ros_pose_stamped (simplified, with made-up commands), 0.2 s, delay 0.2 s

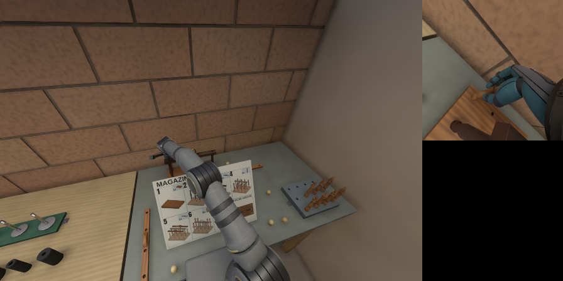R 653 212 110, -9 0 -100, 100 1 -9, 14, tips 13 27 104, 19 51 104, 6 56 105. Base. Camera 23 136 720, 76 -22 -61, -28 -96 0
pose: {position: {x: 0.6534, y: 0.2116, z: 0.1096}, orientation: {x: -0.704, y: -0.709, z: 0.030, w: 0.031}}
gripper: {position: 0.0140}
thumb: {thumb_x: 0.0129, thumb_y: 0.0269, thumb_z: 0.1039}
index: {index_x: 0.0193, index_y: 0.0510, index_z: 0.1045}
middle: {middle_x: 0.0059, middle_y: 0.0561, middle_z: 0.1051}
base: {forward: 0.0000, left: 0.0000, turn_left: 0.000}

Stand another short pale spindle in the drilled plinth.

pose: {position: {x: 0.6535, y: 0.2117, z: 0.1096}, orientation: {x: -0.704, y: -0.709, z: 0.030, w: 0.031}}
gripper: {position: 0.0279}
thumb: {thumb_x: 0.0132, thumb_y: 0.0197, thumb_z: 0.1048}
index: {index_x: 0.0202, index_y: 0.0594, index_z: 0.1054}
middle: {middle_x: 0.0058, middle_y: 0.0601, middle_z: 0.1051}
